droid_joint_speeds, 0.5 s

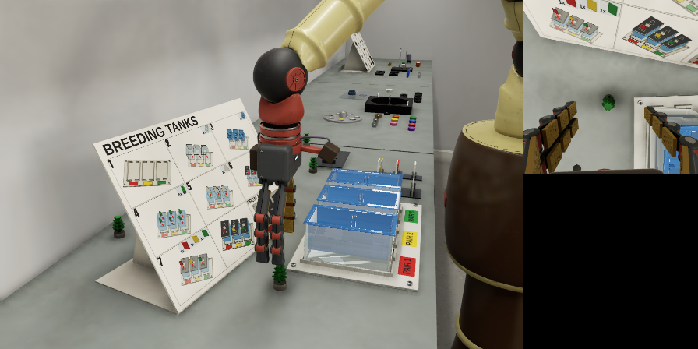R joints -50 41 23 63 0 53 50, 497 555 91, 0 -1 -100, 0 -100 1, 101. Torso joints 277. Base. Camera 299 1265 479, 29 -89 -34, -95 -31 -1

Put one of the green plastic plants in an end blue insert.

[0.00, 0.08, -0.03, -0.01, 0.02, -0.04, 0.00, 0.54, 0.000, 0.000, 0.000, 0.000]
